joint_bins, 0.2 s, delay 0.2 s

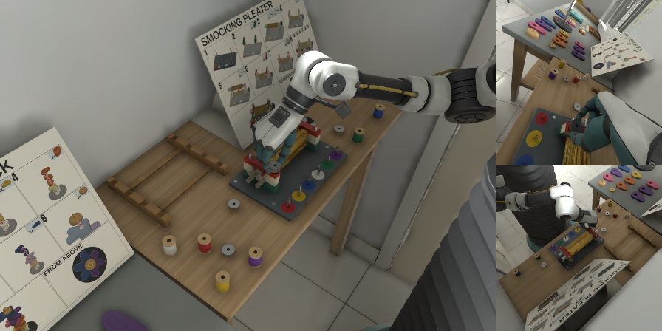R joints 4 33 102 53 -71 -31, 446 -327 97, 0 0 -100, 80 60 0, 11, tips 13 28 125, 16 63 125, 7 45 70, -10 41 62, -21 40 56. Torso joints 408. Base. Camera 538 357 789, -4 -70 -71, -100 2 3

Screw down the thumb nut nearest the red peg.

128 128 128 128 128 128 49 125 127 129 130 130 128 128 128 128 128 128 128 128 128 128 128 128 128 128
